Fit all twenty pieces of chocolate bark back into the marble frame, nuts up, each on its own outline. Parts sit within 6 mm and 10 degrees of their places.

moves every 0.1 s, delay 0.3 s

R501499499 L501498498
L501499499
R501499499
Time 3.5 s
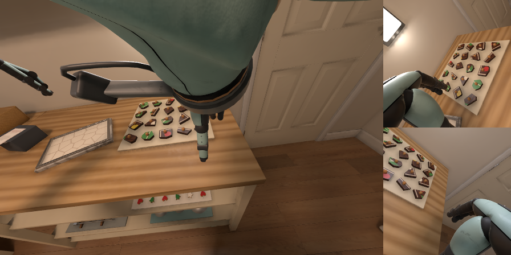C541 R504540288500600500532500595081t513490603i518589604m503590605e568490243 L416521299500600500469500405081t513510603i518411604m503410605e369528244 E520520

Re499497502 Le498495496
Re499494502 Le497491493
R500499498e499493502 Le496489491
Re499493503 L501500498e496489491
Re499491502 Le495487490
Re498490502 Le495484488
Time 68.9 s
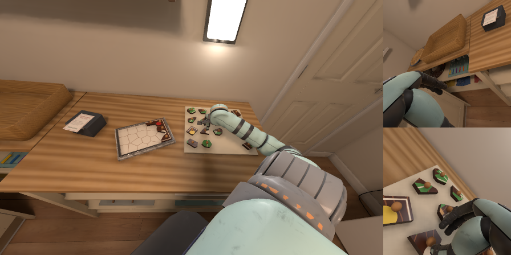C547 R534631371500600500498500600024t512521604i520558605m505558605e595595305 L371569216500600500567500426081t513510603i518411604m503410605e409536129 E458542

R501509499
R501507499
R500504500
R500501500
hold
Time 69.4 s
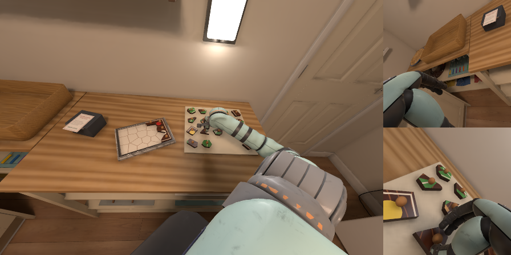C547 R534636371500600500498500600024t512521604i520558605m505558605e595597303 L371569216500600500567500426081t513510603i518411604m503410605e409536129 E458542

R501499499
hold
Rt500503500i500497500m500497500
Rt500505500i500495500m500495500
Rm500495500
Rt500504500i500495500m500495500
Rt500504500i500495500m500495500
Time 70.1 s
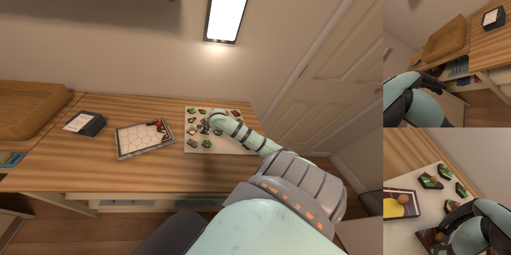C547 R534636371500600500498500600020t512523604i520555605m505555605e595597303 L371569216500600500567500426081t513510603i518411604m503410605e409536129 E458542

Rt500504500i500495500m500495500
Rt500504500
Rt500502499i500499499m500499499
Rt501506498i499498499m500497498
Rt501510496i499496498m500495497
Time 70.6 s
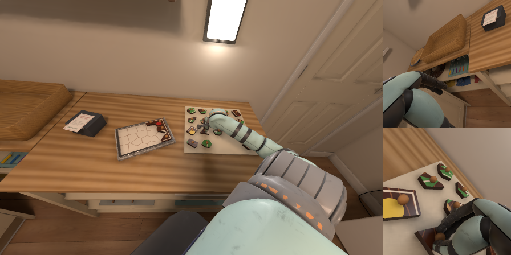C547 R534636371500600500498500600009t513527605i520549606m505549606e595597303 L371569216500600500567500426081t513510603i518411604m503410605e409536129 E458542

R501497500t501510497
R501493499t501510497i499495498
R500488499m499495498
R499481499500499500500
R497476499500498501500
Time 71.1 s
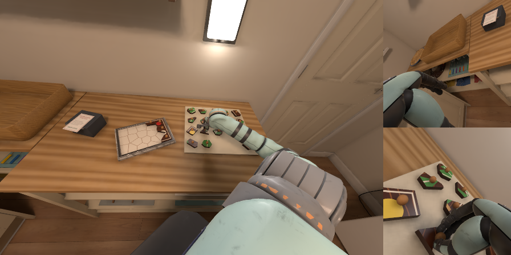C547 R534635371500600500498500600008t513529604i520549605m506549605e595597303 L371569216500600500567500426081t513510603i518411604m503410605e409536129 E458542

R492477498500495500500
R487480496500491500500
R481486496500487500500
R476491495500484500500
R474495494500483500500
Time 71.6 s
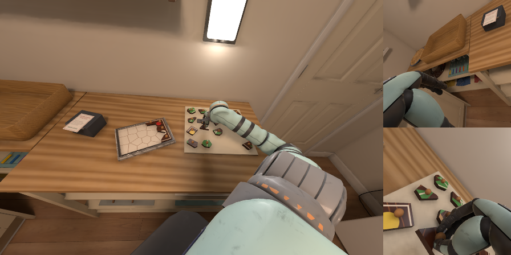C547 R530625370500600500490500599007t513529604i520549605m505548605e595593307 L371569216500600500567500426081t513510603i518411604m503410605e409536129 E458542

R472497494500482501500
R472499494500481501500
R472499493500481501500
R472498493500481501500
R472498494499481500500t500509497e485504510
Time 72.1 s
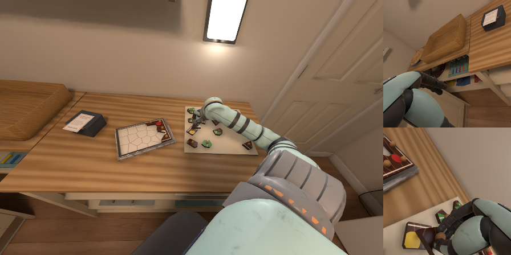C547 R516623368500600500458500591007t513529604i520549605m505548605e591592313 L371569216500600500567500426081t513510603i518411604m503410605e409536129 E458542

R472499494500482500500
R472499494500482501500
R472499494500481501500
R472498494500481501500
R473498493500482501500
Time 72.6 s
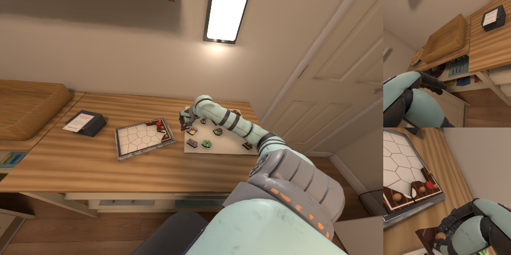C547 R500623364500600500429500570007t513529604i520549605m505548605e582593319 L371569216500600500567500426081t513510603i518411604m503410605e409536129 E458542

R473498494500482500500
R472499494500481500500
R472500494500482501500
R474501494500483501500
R477503494500484500500
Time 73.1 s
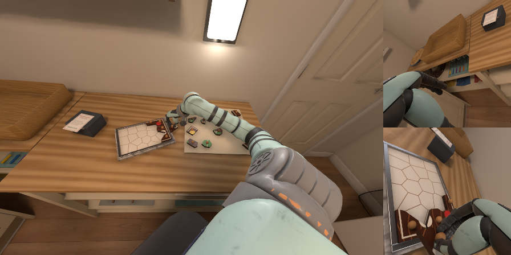C547 R484623361501600500409500540007t513529604i520549605m505548605e571593325 L371569216500600500567500426081t513510603i518411604m503410605e409536128 E458542

R482505496500487500500
R487507497500491501500
R492507498500495501500
R497505498500498500500e493506497
R500502499500499500500
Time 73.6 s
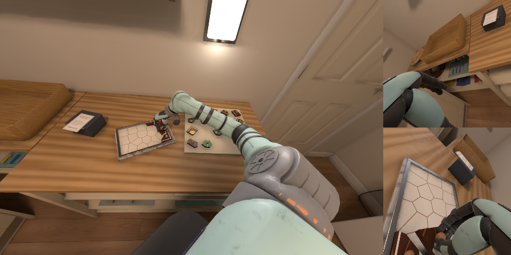C547 R472626359500600500401500515007t513529604i520549605m505548605e560595327 L371569216500600500567500426081t513510603i518411604m503410605e410537128 E458542

hold
Rt499509497
hold
hold
R501502500500497500500
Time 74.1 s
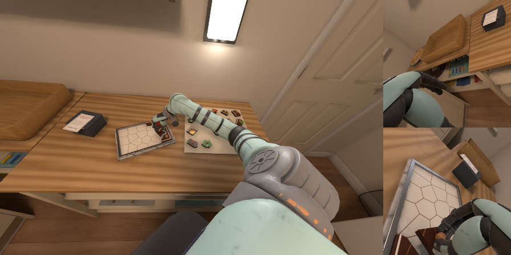C547 R471628359500600500401500512007t513529604i520549605m505548605e559597327 L371569216500600500567500426081t513510603i518411604m503410605e409537128 E458542

R500506500500494500500
R500508499
R501509500
R501508500
R501507499
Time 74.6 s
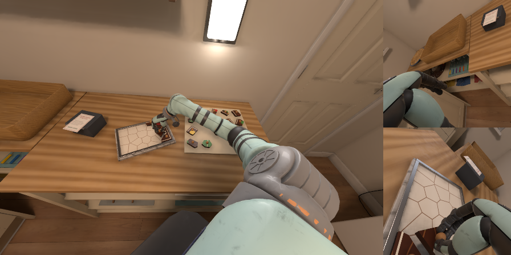C547 R471631359500600500400500507007t512529604i520549605m505549605e558597326 L371569216500600500567500426081t513510603i518411604m503410605e409536128 E458542

R501505499
R502503500
R503502500
R503501500
hold
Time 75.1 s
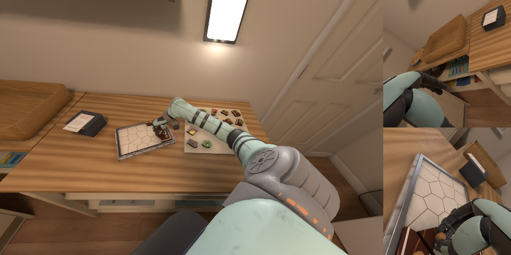C547 R471635359500600500400500507007t512529604i520549605m505549605e558599325 L371569216500600500567500426081t513510603i518411604m503410605e409537128 E458542

R502499500
hold
hold
Rt501507498i499496499m500496499
Rt500502500i500499500m500499500
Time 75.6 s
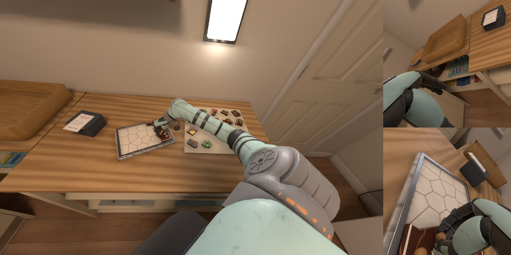C547 R472635359500600500400500507008t512529604i520550605m505549605e558599325 L371569216500600500567500426081t513510603i518411604m503410605e410537128 E458542

Rt500499500i500501500m500501500
Rt500499500i500501500m500501500
Rt500498500i500502500m500502500
Rt500498500i500502500m500503500
Rt500494500i500506500m500508500
Rt500492500i500507500m500509500
Rt501492500m500508500
Rt501496500m501506500
R501497500
R501493500t500501500m501502500
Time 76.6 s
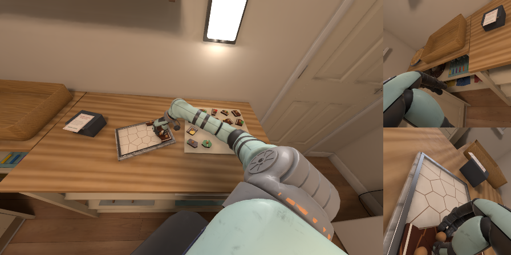C547 R472636359500600500400500507022t512522604i520556605m505557605e558599325 L371569216500600500567500426081t513510603i518411604m503410605e409537128 E458542

R501489499m500498500
R503482499i500499500m500497500
R507477501500502500500m500497500
R516477502500505500500m500498500
R526481502500509500500
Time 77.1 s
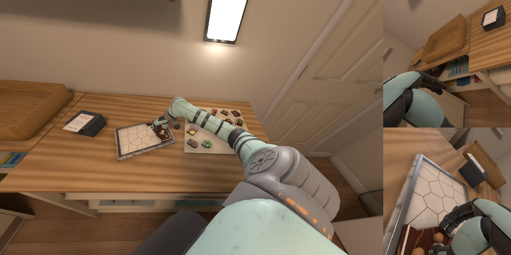C547 R472632359500600500400500507027t513520604i520558605m506561605e559597326 L371569216500600500567500426081t513510603i518411604m503410605e410537128 E458542

R537487500500512500500e534494492
R545492497500515500500e542495485
R550497493500517500500e546494479
R551501488499518500500e547493474
R547505483499517500500e543495471
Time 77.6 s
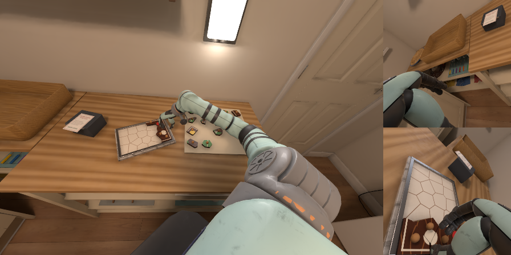C547 R485623359500600500403500523025t513521604i520557605m506558605e576592323 L371569216500600500567500425081t513510603i518411604m503410605e410537128 E458542

R541507481500515500500e536498469
R532510483500512500500e526502471
R523513486500509499500e517505475
R514512490499506499500
R507509494
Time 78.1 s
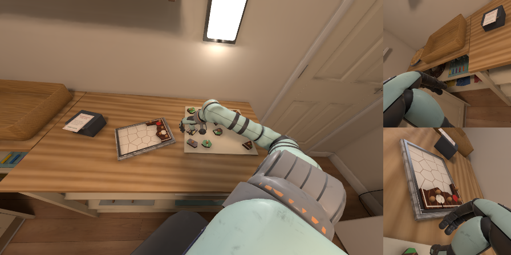C547 R510625352499600501414499552025t513521604i520557605m506558605e597591307 L371569216500600500567500425081t513510603i518411604m503410605e409536129 E458542

R503505497500501500500
hold
hold
hold
R502504500
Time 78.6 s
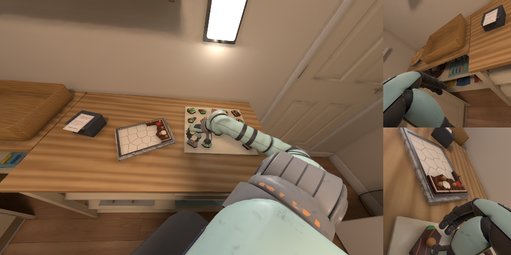C547 R515630348500600500419499558025t513521604i520557605m506558605e599593302 L371570216500600500567500426081t513510603i518411604m503410605e409536129 E458542

R502510500
R502511499
R501509499
R501507499
R501504500
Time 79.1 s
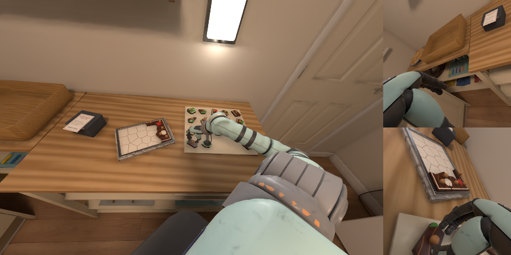C547 R515634348500600500419500558025t513521604i520557605m506558605e599595301 L371570216500600500567500426081t513510603i518411604m503410605e409536129 E458542

hold
R500499499
Rt500502500i500499500m500499500
Rt501506499i500497499m500497499
Rt501510498i499495499m499495499
Rt501509498
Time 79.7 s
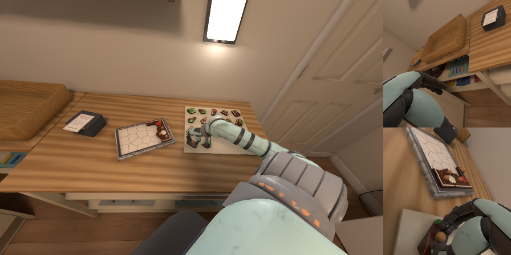C547 R515637348500600500419500558024t512521604i520557605m506558605e598596300 L371570216500600500567500426081t513510603i518411604m503410605e409536129 E458542

Rt500507498i500496499m500496499
Rt500504499i500497500m500497499
R501498499t500502500i500498500m500498500
R501493499t500500501m500499500
R501487500t500501500
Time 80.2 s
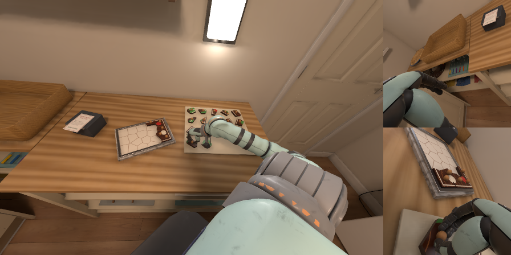C547 R515637348500600500419500558010t513530602i520552604m505552604e599596300 L371570216500600500567500426081t513510603i518411604m503410605e409536129 E458542

R499480502t500503500i500498500m500498500
R496475504500498500500
R490475509500494500500t501504499i500497500e493488521
R483479516500491500500i500496499m500497499e485491526
R474485522500487500500e476494531
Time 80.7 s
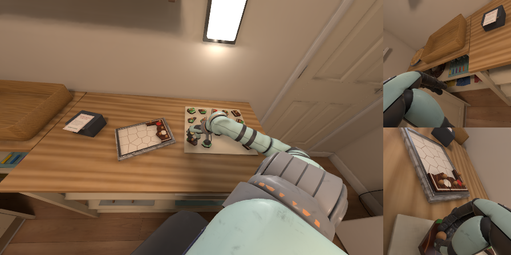C547 R514629349500600500418500557010t513530603i520552605m505552604e599592304 L371570216500600500567500426081t513510603i518411604m503410605e409536129 E458542

R467491525500484500500t500504499e467498532
R462495526500483500500t500506498e460503531
R459497524500482501500t500507498i499496499m500497499e454505528
R456498520500482501500e450506525
R454498517501482501500t501507498
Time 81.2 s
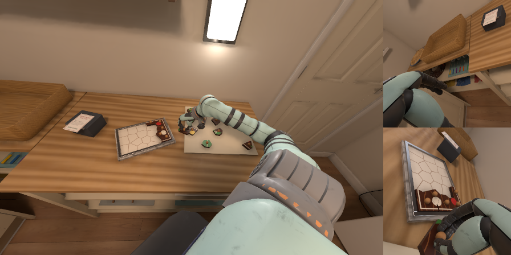C547 R499623361501600500406501534008t513530603i520551605m505551604e584589320 L371569216500600500567500426081t513510603i518411604m503410605e409536129 E458542

R452499514501481501500
R452500510501481500500t501507498m500496499
R454502506501483500500i499495499
R458503503501485501500
R466505500501488501500
